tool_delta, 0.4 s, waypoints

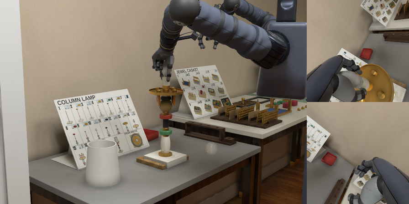R 259 86 1869, 0 100 0, -76 0 65, 50, tips 15 14 124, 24 79 125, 6 79 125, -10 40 67, -21 39 60. L 54 201 1600, 0 100 0, 26 0 -97, 35, tips 15 -22 124, 24 -71 126, 6 -72 126, -10 -40 67, -22 -39 59. Base. Camera 560, 0 19 98, 100 0 0

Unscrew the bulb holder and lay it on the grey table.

R500500500500500500501t500500500i500500500m500500500r500501499l500500500 L499500501500500576499t500500500i500500500m500500500r499500500l500500499 B500500500
